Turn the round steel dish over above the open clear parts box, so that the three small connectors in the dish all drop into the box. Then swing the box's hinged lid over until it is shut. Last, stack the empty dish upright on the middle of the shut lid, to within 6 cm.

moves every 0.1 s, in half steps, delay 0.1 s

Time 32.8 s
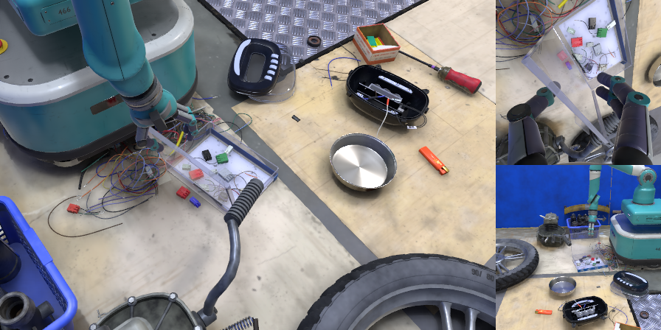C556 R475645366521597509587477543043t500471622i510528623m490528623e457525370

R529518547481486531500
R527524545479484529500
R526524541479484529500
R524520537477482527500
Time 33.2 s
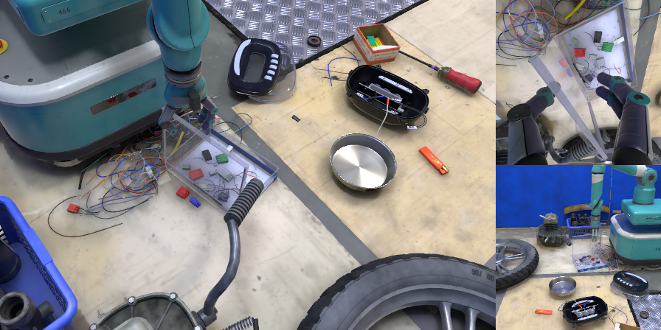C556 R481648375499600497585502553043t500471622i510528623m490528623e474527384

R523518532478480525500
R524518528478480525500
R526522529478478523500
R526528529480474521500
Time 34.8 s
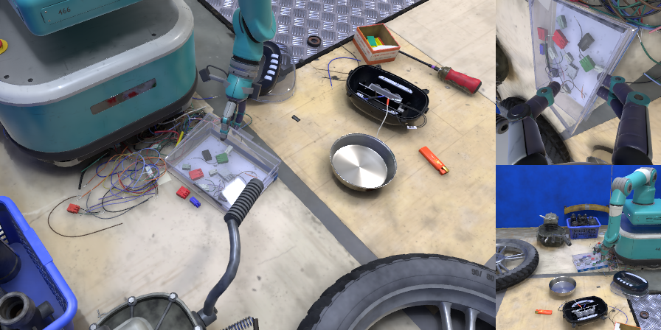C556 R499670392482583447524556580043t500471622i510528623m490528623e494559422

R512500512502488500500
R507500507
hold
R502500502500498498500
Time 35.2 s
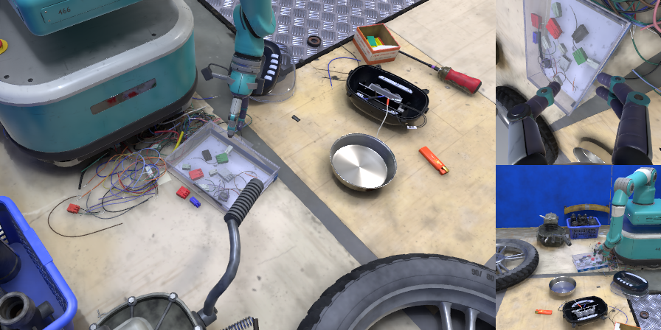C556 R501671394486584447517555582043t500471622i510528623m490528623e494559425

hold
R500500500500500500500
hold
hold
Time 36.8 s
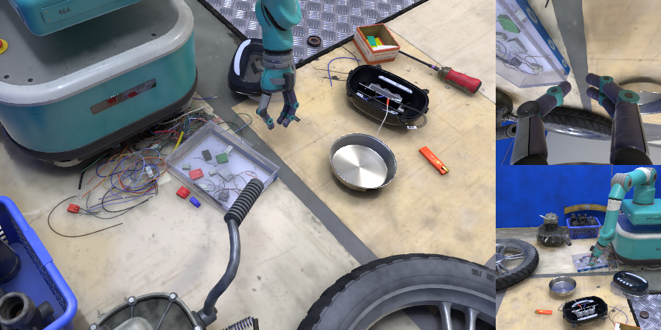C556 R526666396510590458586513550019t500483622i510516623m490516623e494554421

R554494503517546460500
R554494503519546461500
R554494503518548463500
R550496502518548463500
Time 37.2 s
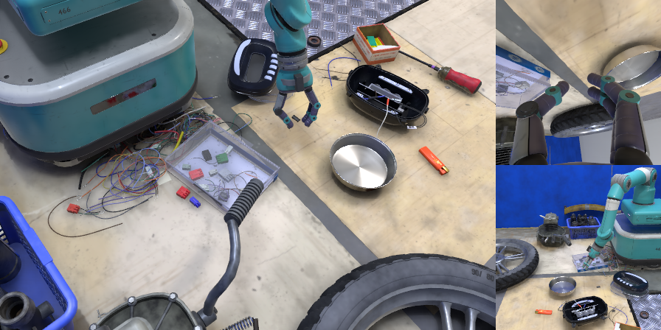C556 R537665396523590463597484519022t500482622i510517623m490518623e494555420

R546498502520548465500
R544500501522548465500
R538502500522546467500
R529504499521544471500
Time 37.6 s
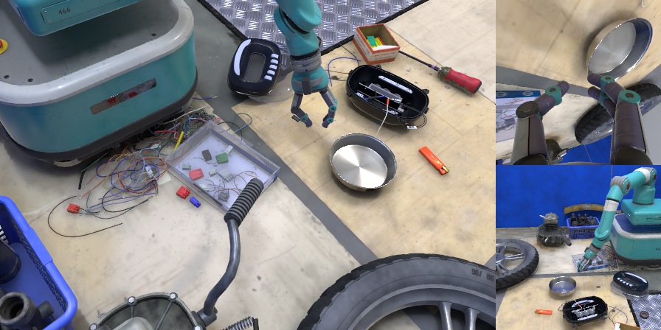C556 R547664396533588466590460482022t500482622i510517623m490518623e494558419

R520504499516534478500
R512504498511522486500
R504504499505510493500
hold
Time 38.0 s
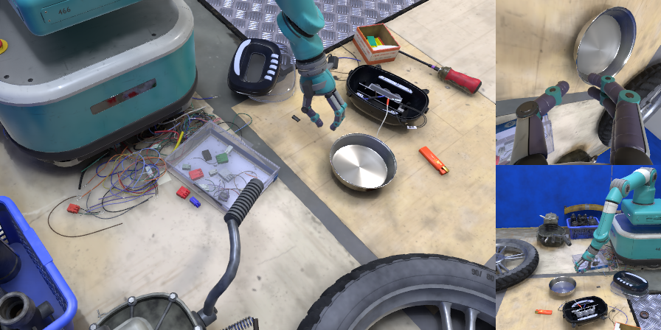C556 R552665396538586467575450457022t500482622i510517623m490518623e494561419

hold
R505508497
R511520494501498496500
R520538487503496492500
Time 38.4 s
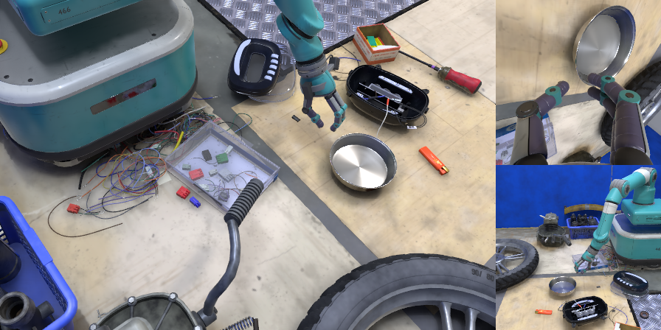C556 R552666396539586467574449455022t500482622i510517623m490518623e494562419

R525550484504494490500
R525554486
R522550488501496496500
R518540491501498496500
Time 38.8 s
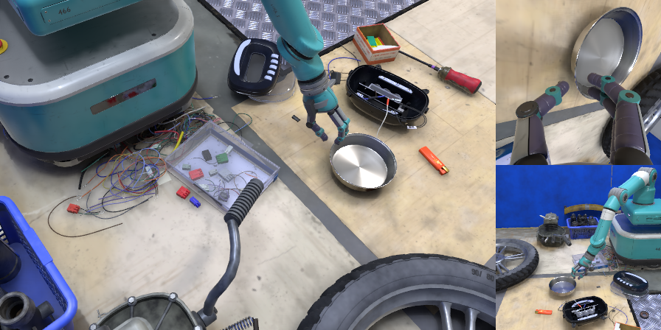C556 R556675393544585469573447456022t500482622i510517623m490518623e491575416

R511530494
R509518497
R506512499
hold
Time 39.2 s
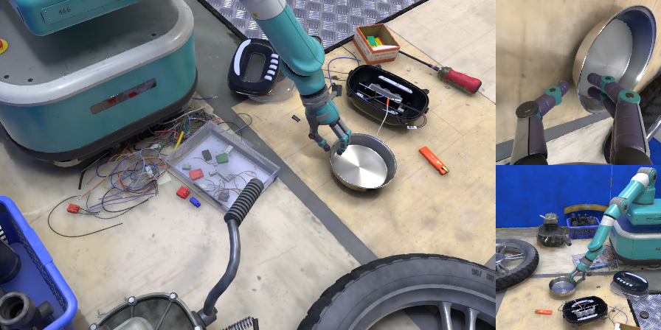C556 R559681392545584470572446457022t500482622i510517623m490518623e486587416

hold
hold
Rt500504500i500496500m500497500
Rt500505500i500495500m500496500
Ri500495500m500496500
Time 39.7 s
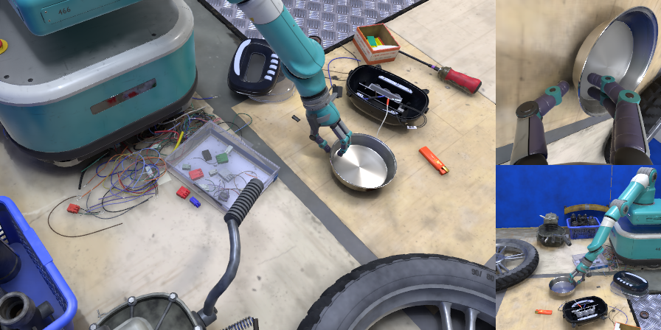C556 R559682392545584470572446457021t500482622i510517623m490517623e485590416

Rt500505500i500495500m500496500
Rt500505500i500495500m500496500
Rt500505500i500495500m500496500
Rt500505500i500495500m500496500
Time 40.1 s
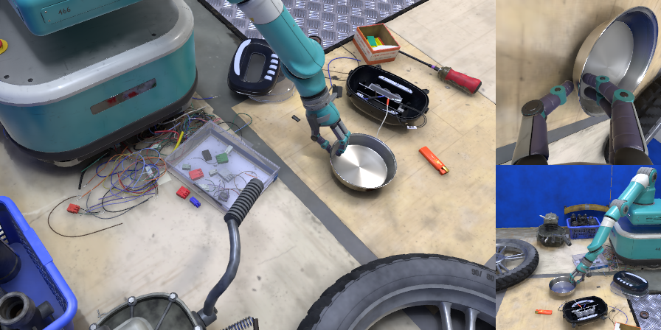C556 R559682392545584470572446457009t500488622i510511623m490512623e485590416

Rt500505500i500494500m500496500
Rt500499500i500495500m500495500
Ri500499499m500495500
Rt500499499m500495500
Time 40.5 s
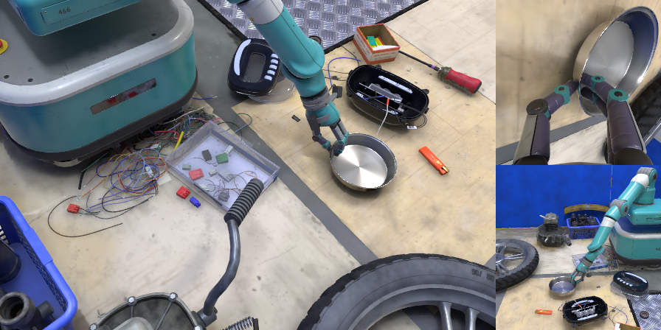C556 R559682392545584470572446457002t500491623i510507624m490508623e485590416

Rt500508497i500494497m500497498
Rt500518491i500485493m500490494
Rt500521489i500482492m500486492
Ri500482491
R502496500500502500500
R504492503500504498500
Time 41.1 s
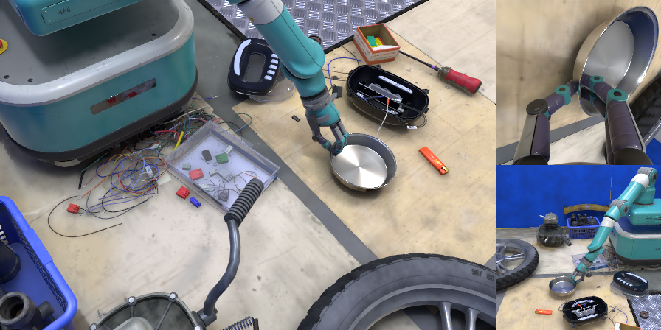C556 R559682392545584470572446457000t500493621i510505623m490505622e485590416

R510482504501510496500
R513472504499518494500
R515458505495524491500
R512452504493530491500
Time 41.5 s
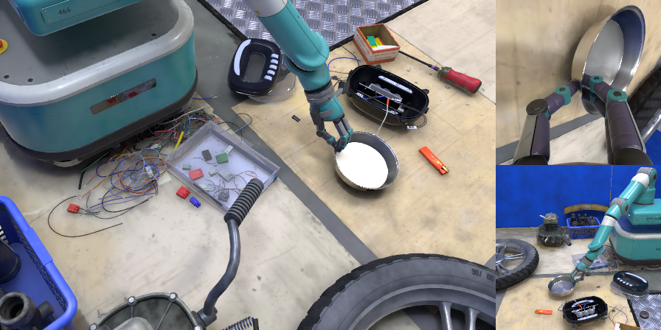C556 R561678392545582466566443451000t500493621i510505623m490506623e487587417

R504448503491534490500t500519489i500481490m500484491
R490452500493536493500t500520488i500478488m500481489
R474458498493538495500t500522486i500475485m500478486
R462464496494540497500t500523485i500475484m500477485
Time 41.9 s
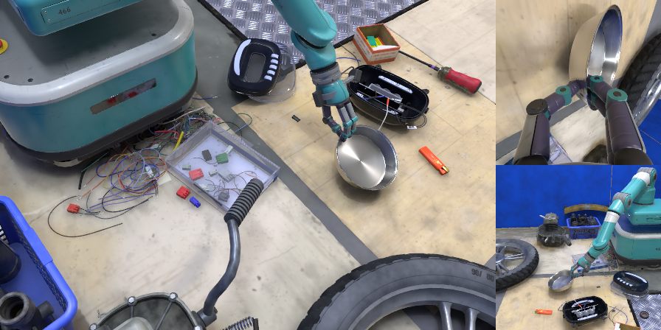C556 R560668392539578452550438440000t500494621i510506624m490507624e491579422

R450472496494540497500t500523486m500477486
R440476494496538499500
R432480495496538499500
R426480494496540499500
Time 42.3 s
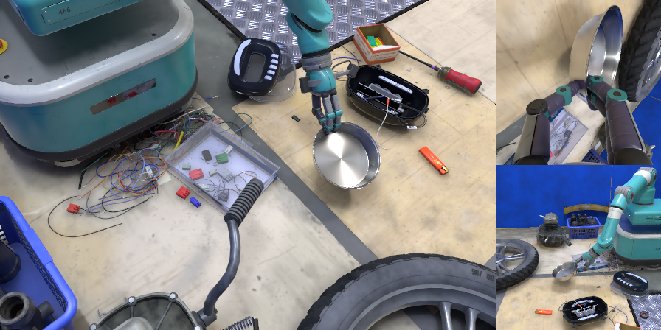C556 R550663391526577441531436430000t500494620i510506624m490507623e493569425

R420484493496540501500
R416486494498540502500
R410486495498540502500
R408488495498540502500
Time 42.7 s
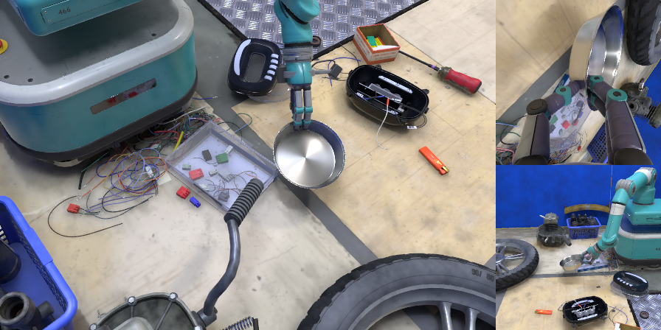C556 R533660390509576435511435425000t500494620i510506624m490507623e494561427

R404492494498540502500
R401496496500540500500t500522487i500474484
R401504500504540501500
R407514501506536499500
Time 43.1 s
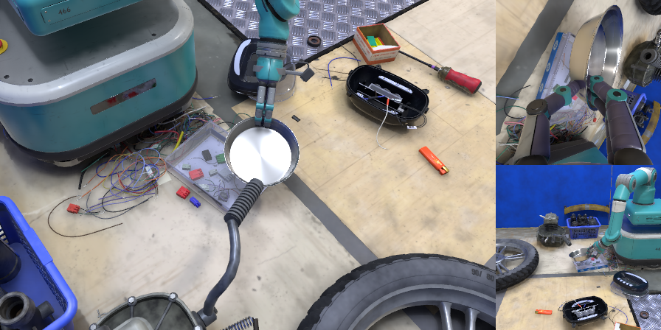C556 R514658390492576435490435425000t500494621i510506624m490507623e494554427

R428526504510528500500
R452534506512520498500
R478534509515510496500
R492530509513502496500
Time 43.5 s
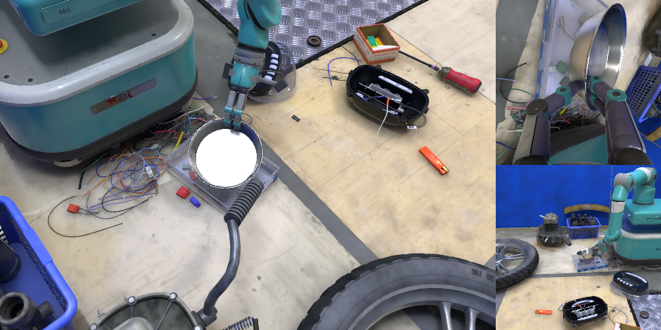C556 R501664391483581444476441423000t500495621i510505624m490507623e494554424

R499526506511500498500
R501526504511500498500
R500520502509500497500
R500512502507500497500
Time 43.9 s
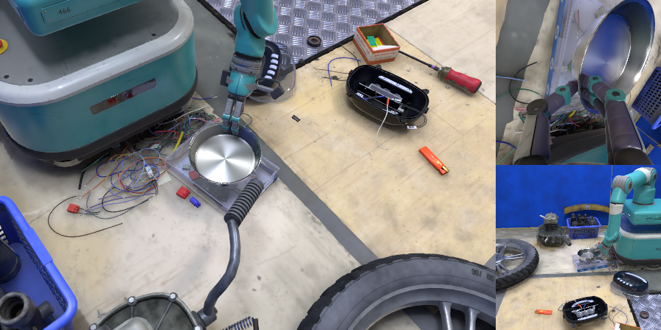C556 R500670393484585450474448419000t500493621i510504623m490505623e494557422

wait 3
Rt500513494i500488494m500489495
Rt500501500i500499500m500499500
Rt500499500i500501500m500501500
Rt500498500i500502500m500503500
Rt500497499i500503499m500503499
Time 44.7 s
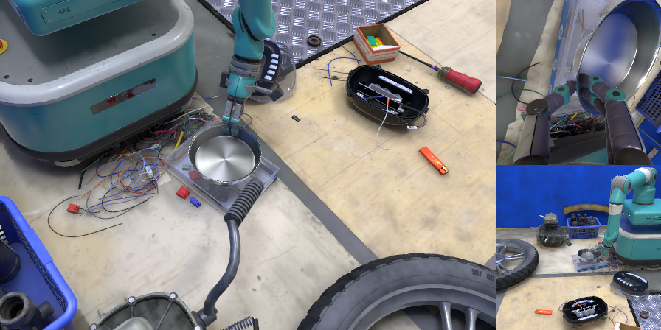C556 R500670393485587452474450418001t500491622i510505624m490507623e494557421

Rt500492499i500511499m500508499
Rt500485500i500516500m500513500
Rt500489500
Ri500508500
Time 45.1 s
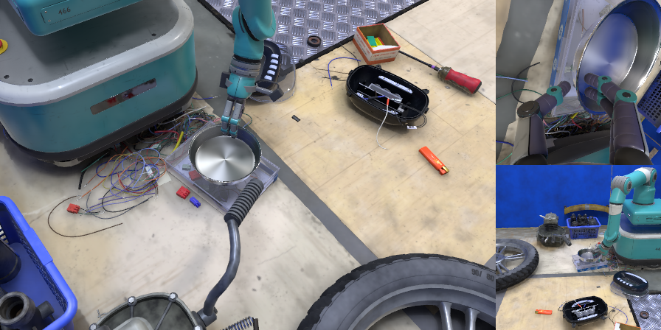C556 R500671393485587452474450418021t500481622i510516623m490516623e494557421

hold
R502498500
R502494502m500501500
R501484506
R502474511
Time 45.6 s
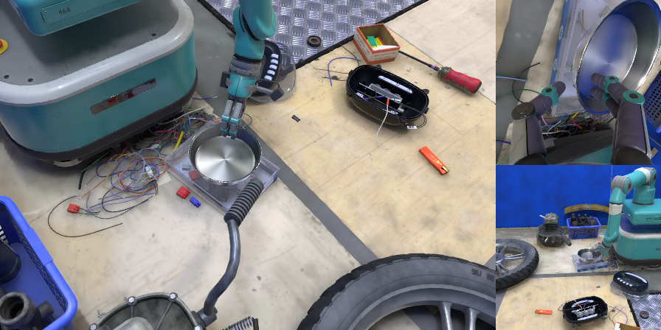C556 R501670393485587452474450418030t500477622i510521623m490521623e494557421

R504460515
R505442517
R506422515
R504406511
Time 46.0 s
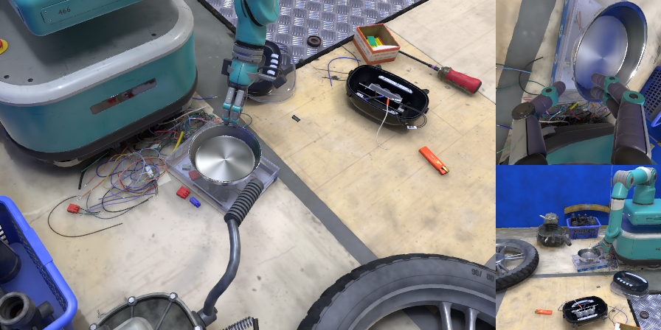C556 R501662396486587452474450417030t500477622i510521623m490522623e494549424

R501400506
R500400502
R500416500
R500442500
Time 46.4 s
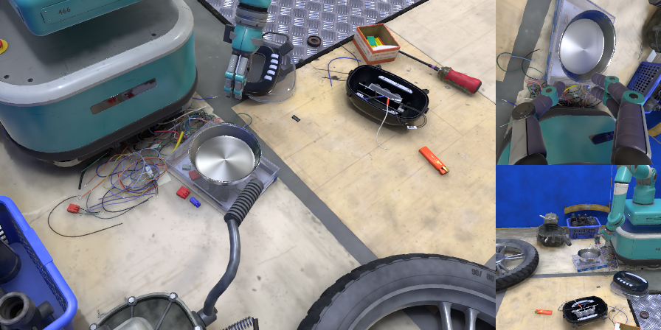C556 R502642397486587452474450417030t500477622i510521623m490522623e490530425

R500468500
hold
hold
hold
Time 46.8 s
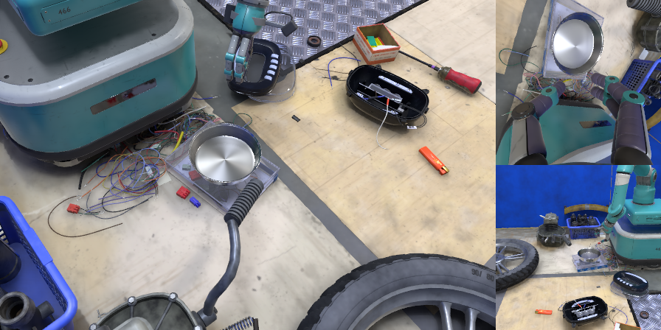C556 R502634397486587452474450417030t500477622i510521623m490522623e487523425

hold
hold
hold
hold
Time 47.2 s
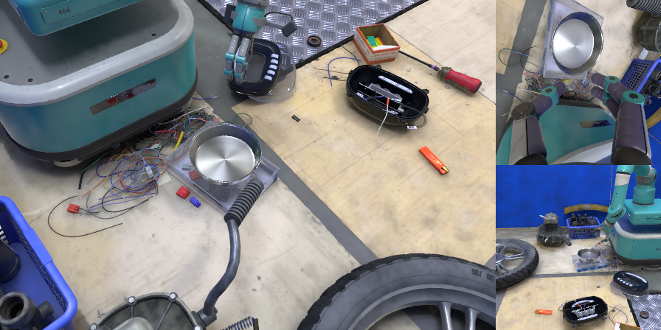C556 R502634397485587452474450418030t500477622i510521623m490522623e487523425

hold
hold
hold
hold
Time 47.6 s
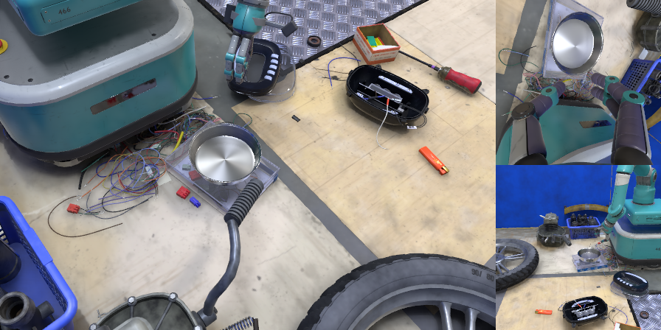C556 R502634397485587452474450418030t500477622i510521623m490522623e487523425

done
